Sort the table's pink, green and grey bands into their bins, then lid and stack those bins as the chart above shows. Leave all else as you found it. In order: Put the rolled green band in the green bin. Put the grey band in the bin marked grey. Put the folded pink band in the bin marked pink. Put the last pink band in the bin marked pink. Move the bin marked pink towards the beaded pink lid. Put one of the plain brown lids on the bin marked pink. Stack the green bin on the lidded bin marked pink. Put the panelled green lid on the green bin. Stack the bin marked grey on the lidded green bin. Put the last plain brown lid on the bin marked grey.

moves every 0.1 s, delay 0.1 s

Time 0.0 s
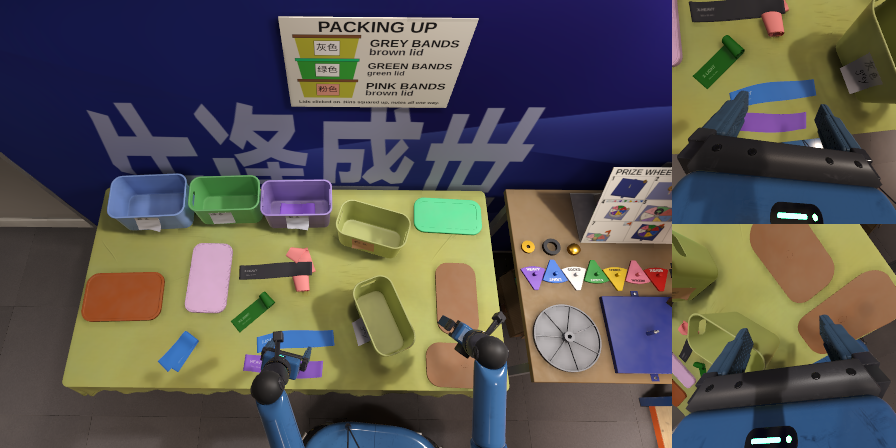C568 R586823300493593537582526449094e589795204 L468828290514585550597499475094e486796188

hold
R500502500 L500502500
R500509500e500509500 L500509500e500509500
R500517500e500518500 L500517500e500518500
R500523500e500522499 L500523500e500522499
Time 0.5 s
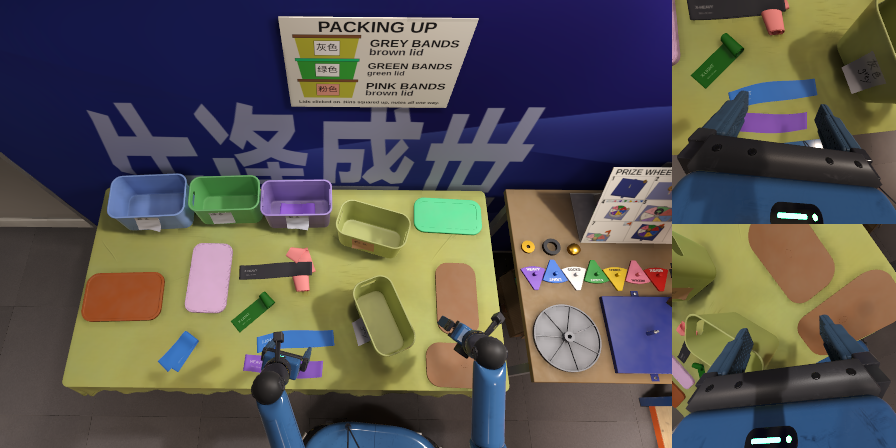C568 R586826300493593536582526449094e589797204 L468831290514586550597499475094e486797187

R500524500e500521498 L500524500e500521499
R500524500e500521499 L500524500e500520499
R500521500e500520500 L500520500e500520500
R500518499e500520500 L500518499e500520500
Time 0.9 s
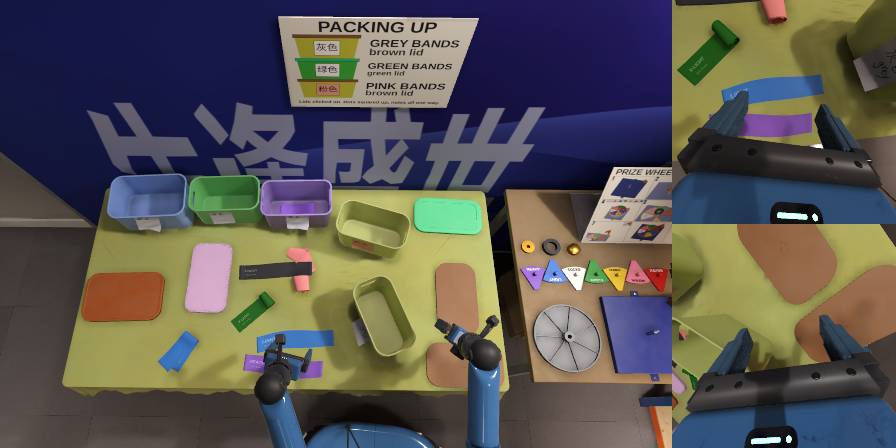C568 R586837300493593536582526449094e589806203 L468842290514586550597499475094e486807187

R500514499e500520501 L500514500e500520501
R500507500e500513502 L500507500e499514501
hold
hold
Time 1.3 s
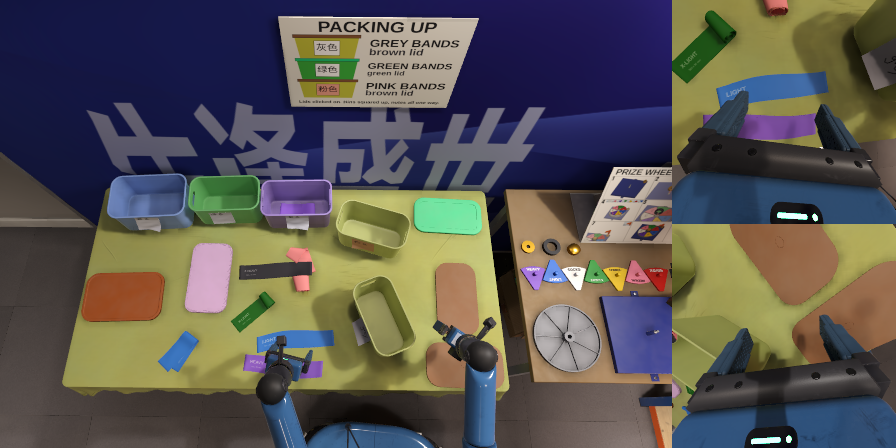C568 R586842300493593537582526449094e589814204 L468846290514585550597499475094e486815188

hold
hold
R500500500499519508500 L489502509504503498486
R500500500497539515500 L478504520508506497500
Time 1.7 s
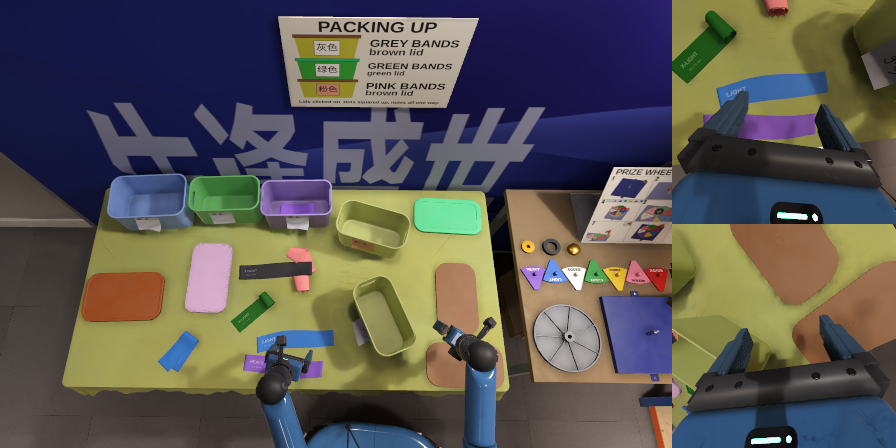C568 R586842300493593537580527446094e589814204 L468846291515585550597498474094e486814188

R500500500496546518500 L468505529510508496500
R499500500496546518500 L463506533512510495500
R499500500497546518500 L461506534513511494500
R500500500497547518500 L460505534514511494500
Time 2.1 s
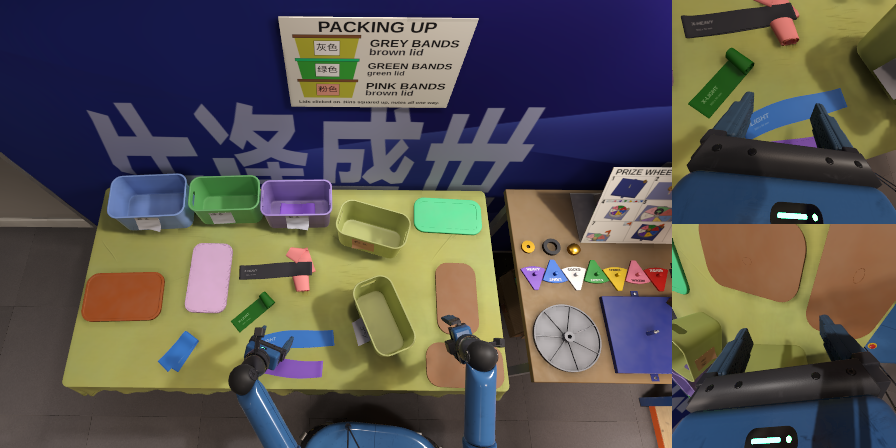C568 R586842300493593536518537409094e589814204 L454849304528574561592497461080e482815199

R500500500497547518500 L460504533514510495500
R500500500497546518500 L462504531513510495500
R500500500497546519500 L469504526511508496500
R500500500496546519500 L477503519508506497500
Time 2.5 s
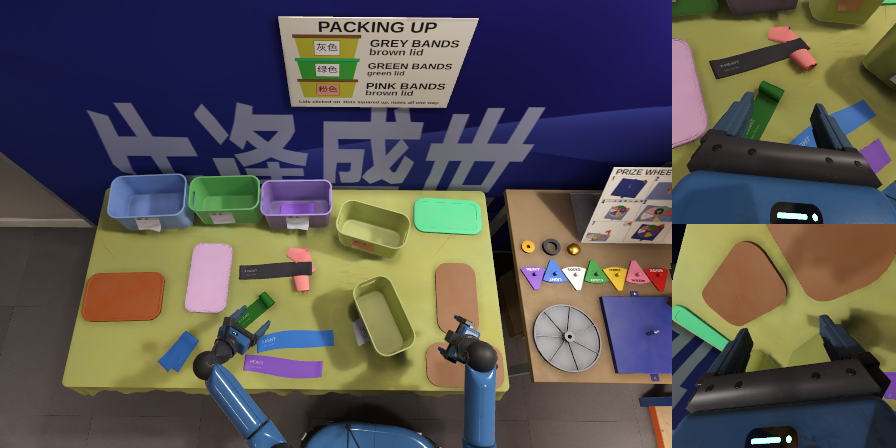C568 R586842300494593537453530417094e589814204 L438851316543560568585498448080e466812217

R501500500496546518500 L488502510504503499500
R501500499497546518500
R500499499497546518500
R500499499497546519500 L501500499500500500500
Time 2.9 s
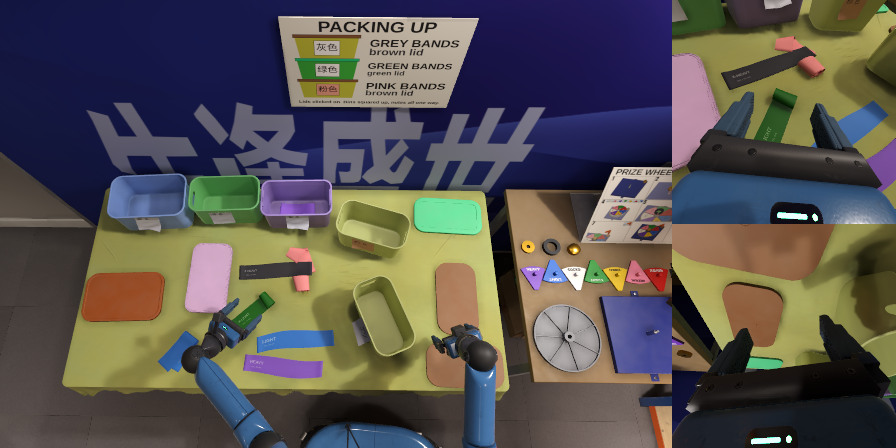C568 R586842300494593537405506468094e589814204 L432852322548553570582500443080e458809224

R500500500497546519500
R500500500496546518500
R500500500496546518500
R500500500497547518500
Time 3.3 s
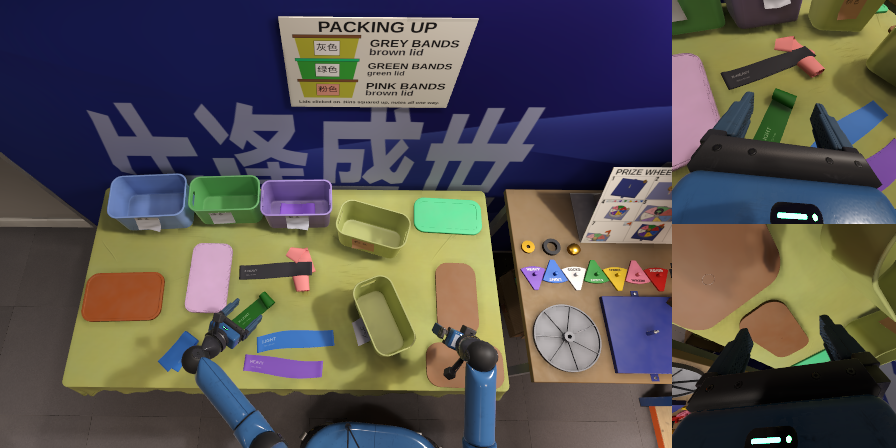C568 R586841300493593536414476545094e589814204 L432852322548553570582500443080e458809224

R500500500497547518500
R500500500497546519500
R500500500497546519500
R500500500496546518500
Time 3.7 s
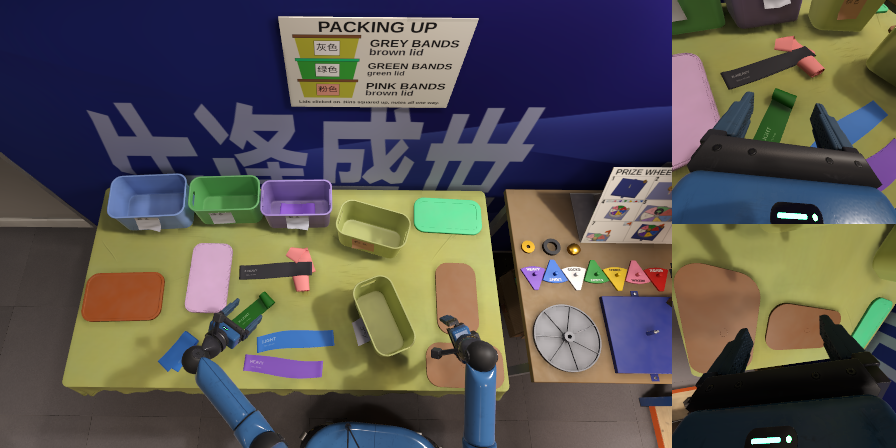C568 R586842300493593537472463589094e589814204 L432852322548553570582500443080e459809224

R500499500496546518500
R500499500497546518500
R500500500497546518500
R500500499497543517500
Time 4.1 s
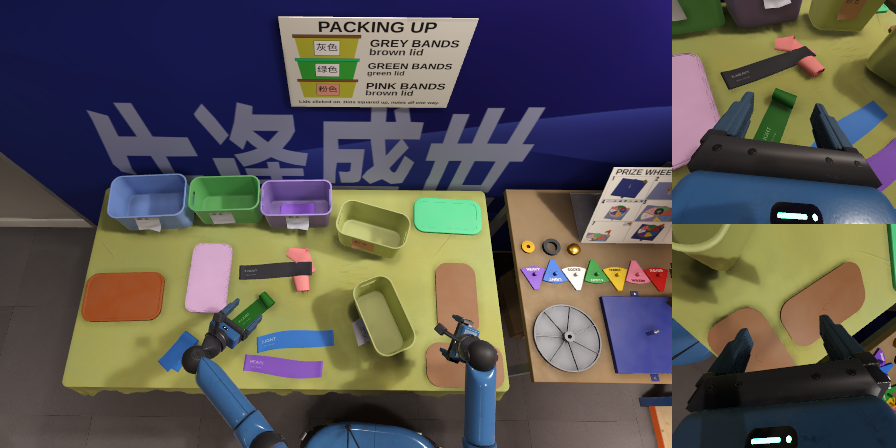C568 R586842300493593536537469587094e589814204 L432852322548553570582500443080e459809224

R500500500498527511500
R500500500
R500499500500501500500
hold
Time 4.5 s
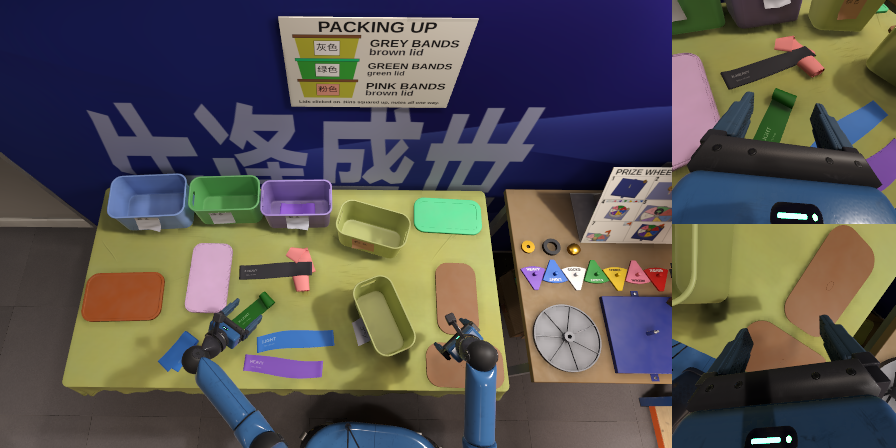C568 R586842300493593536574480565094e589814204 L432852322548553570582500443080e459809224

L501501501
L505512507
L510524514
L512532517
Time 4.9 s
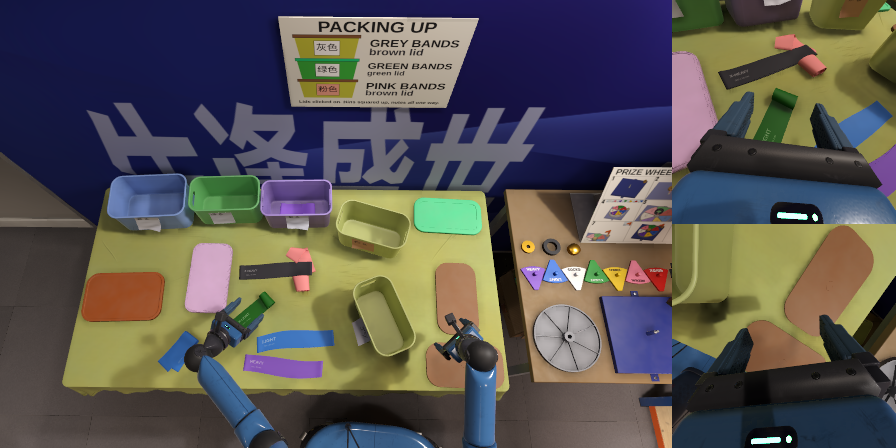C568 R586841300493593536573480565094e589814204 L434855324549553570582500443080e458808225

L511535516
L507530509
L502522503
L500511500
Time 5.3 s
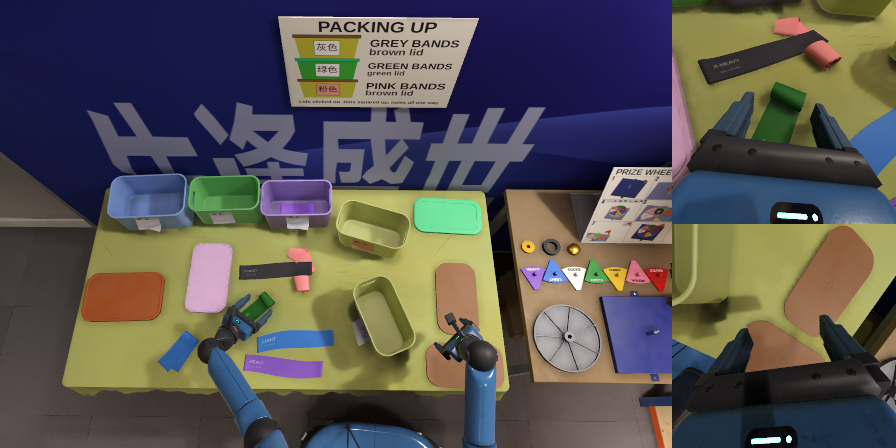C568 R586842301493593536573480565094e589814204 L438869330549553570582500443080e456805232

hold
hold
hold
L500502499499500501460
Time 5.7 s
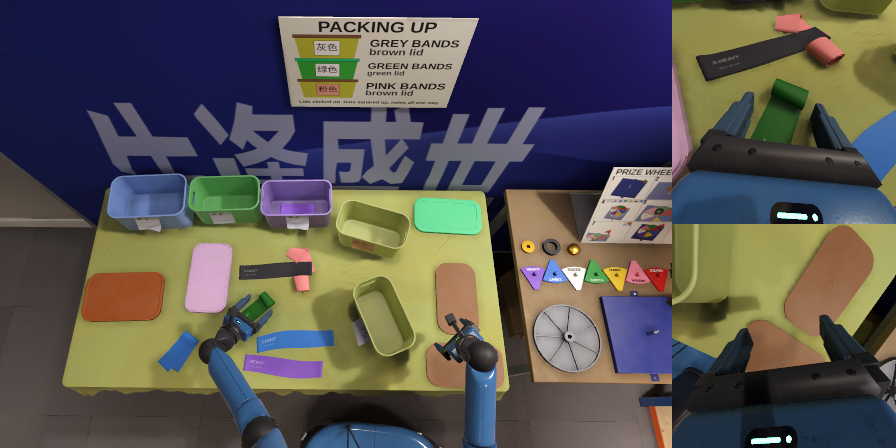C568 R586841300493593536573480565094e589814204 L438870330549552570582500443080e454804233

R500500500 L500501499499500501460
L500501500499500500460
hold
L501501499500500500460
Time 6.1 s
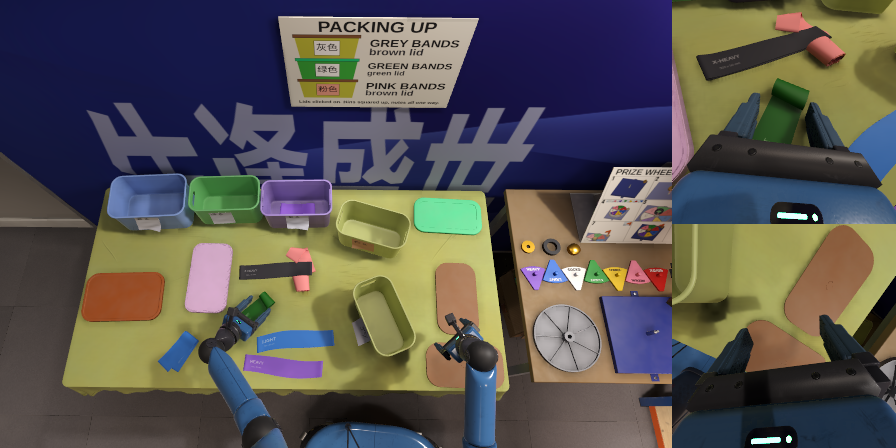C568 R586842300493593536573480565094e589814204 L437870330548553570582500443057e454804233

L502501498500500500460
L501501499500500500490
L501501500499500500490
L499501501499500500490
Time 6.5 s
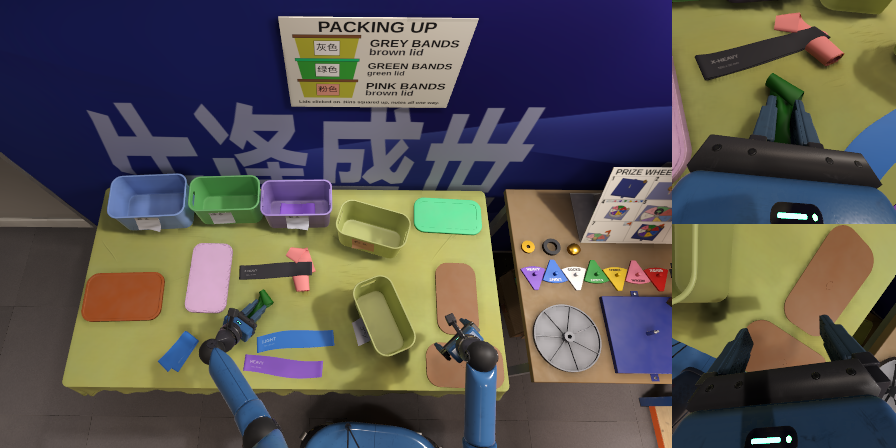C568 R586841300493593536573480565094e589814204 L438870329548553570582500443016e455804233

L499501501500500500492
L498501502500500501490
R499499500500500501500 L499499501500500501490
R497494494502499504500 L501490500500500500493
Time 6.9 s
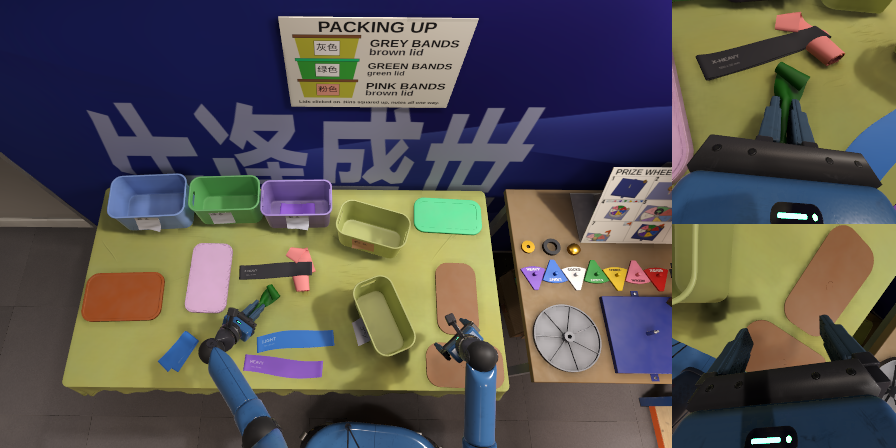C568 R586841300493593536573480565094e589814204 L437870329548553569582500443009e455804233

R494488488504498507500 L501477500500500500495
R490482481505496511500 L500462499500500500495
R488477477506495513500 L500451499500500500490
R488475476507495514500 L500447500500500500490
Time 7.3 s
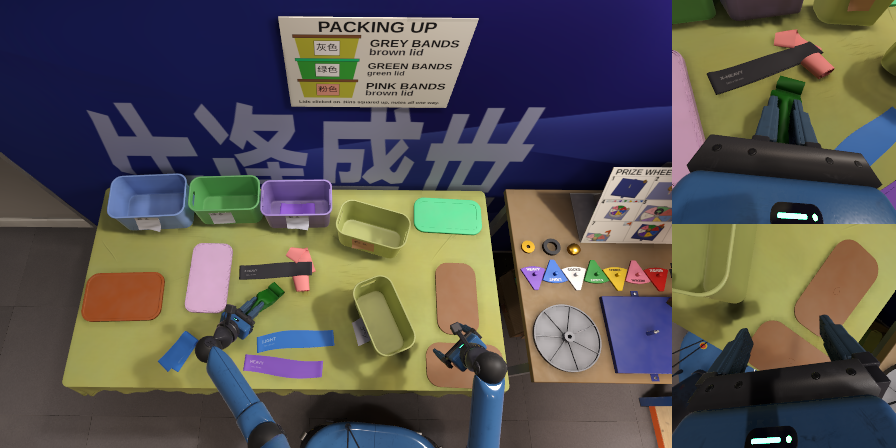C568 R583835294480589541573485567094e590815198 L438858330548554569582500443019e458807229

R488476477507495514500 L500446500500501499490
R487476477507495514500 L500446501
R487476477507495514500 L501446502
R488475477506495514500 L503447505500500500495
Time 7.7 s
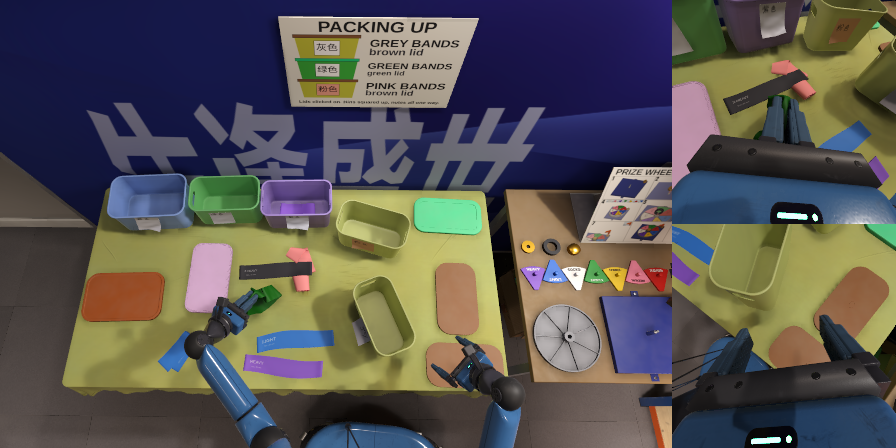C568 R578826285461579548570492571094e589815187 L438837329548554569582500443010e460808227

R489476477506496514500 L505447508500501501495
R491481481505496512500 L508449512
R493486486504497509500 L510450517499502501500
R496492493 L513452520498503501500
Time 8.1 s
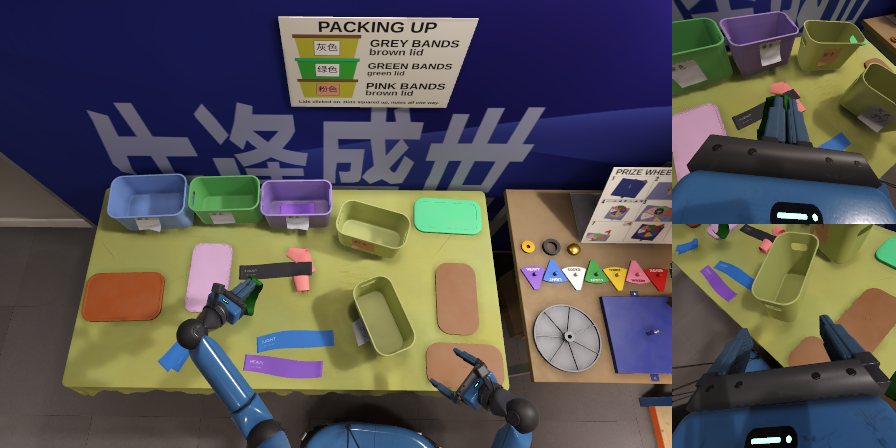C568 R573815274442564551566499575094e586815177 L440811334548555568581500442006e457806232

L514453523498503501500
L514455524498502501500
L514456522499502501500
L512463518499502501500
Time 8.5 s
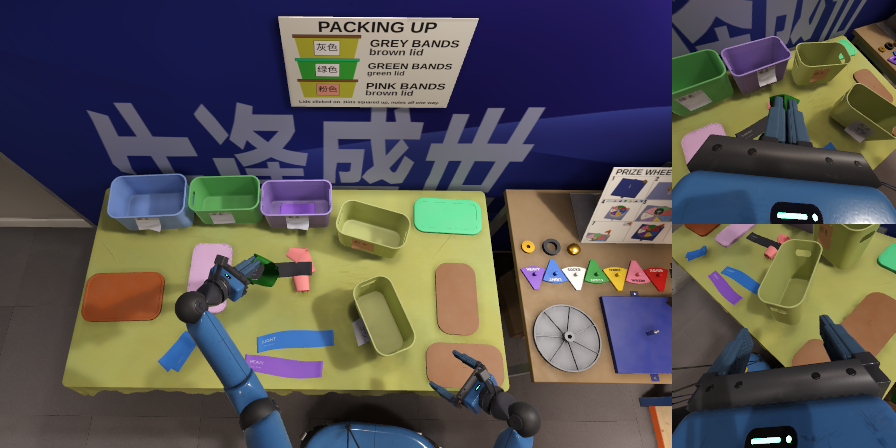C568 R572814274441562552566500575094e585814176 L446791344550558565579500439006e454798245

L508472513
L504485507500501500500
L501495502
hold
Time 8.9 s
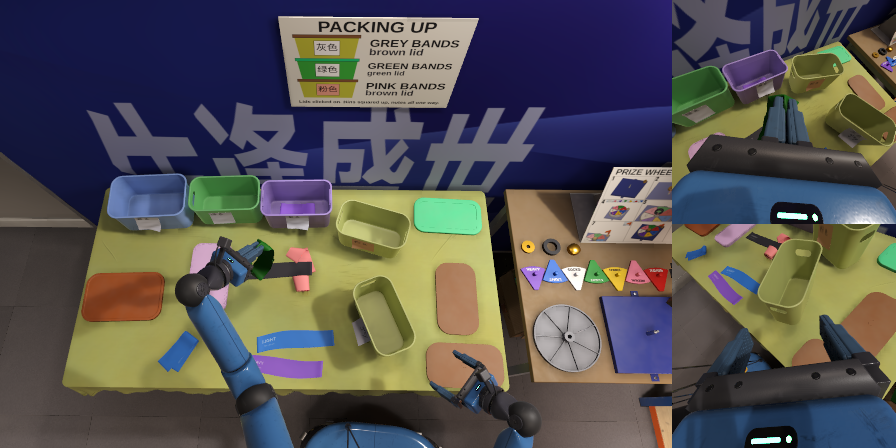C568 R572814274441562552566500575094e585814176 L449781349551559563578500438006e452791253

hold
hold
hold
B502505499
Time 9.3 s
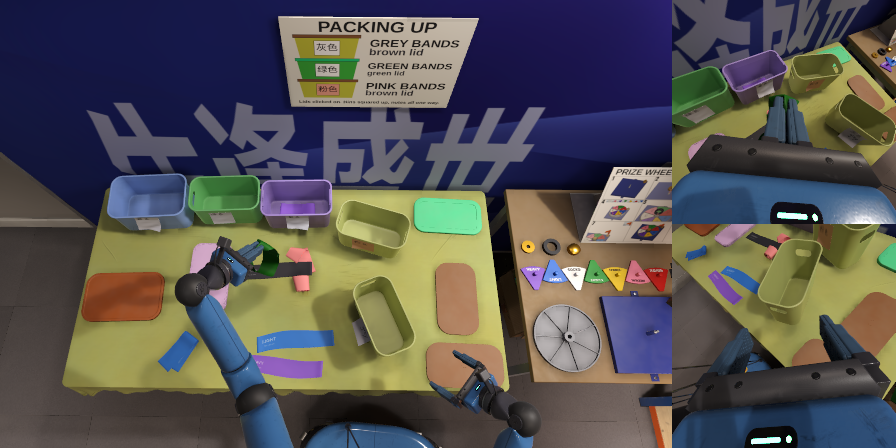C568 R572814274441562552566500575094e585814176 L449781349551558563578500437006e452791253

L500500500 B506514498
B510525496
B515535494
B519544492
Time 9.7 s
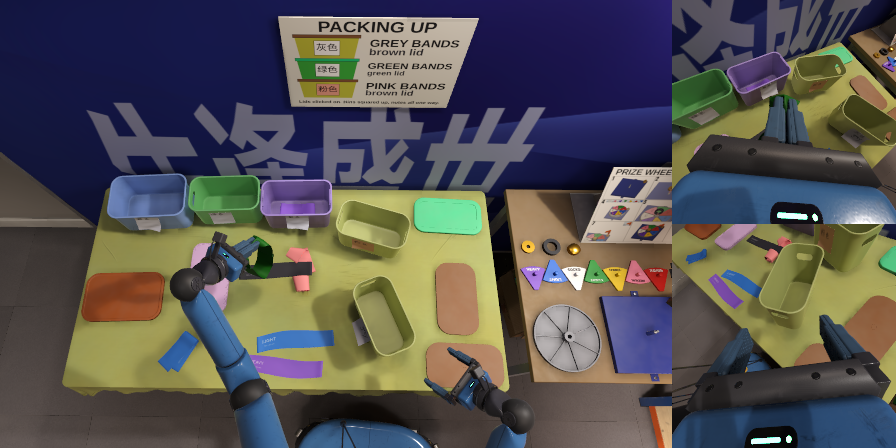C568 R567814276441561552566500575094e580814178 L445780353551559563578501437006e447791257

B521551491
L498501501499500500500 B523555491
L500500500 B525558490
B525559490
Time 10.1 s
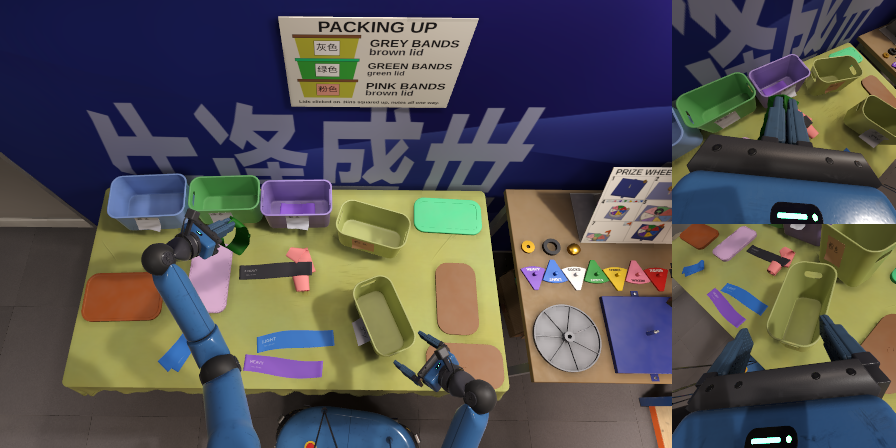C568 R547814288443562554568500573094e560814188 L427781368553559561576500435006e429791270

B524558490
B524556490
B522552491
B519545492
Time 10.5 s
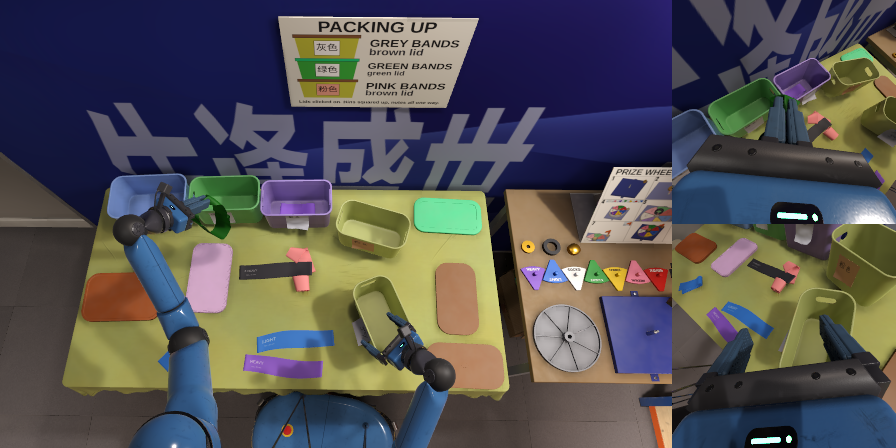C568 R528814300444562555570500571094e536814201 L411781383554559560574500433006e407791287

B515537494
B512528495
B507518497
B503507498
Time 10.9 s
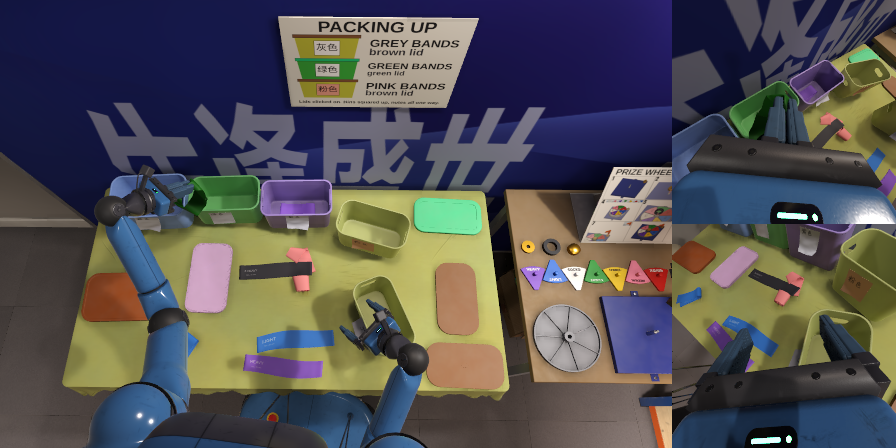C568 R513814310446562556572500570094e520814210 L397782395556559558573500431006e393791299

hold
hold
hold
L499500500
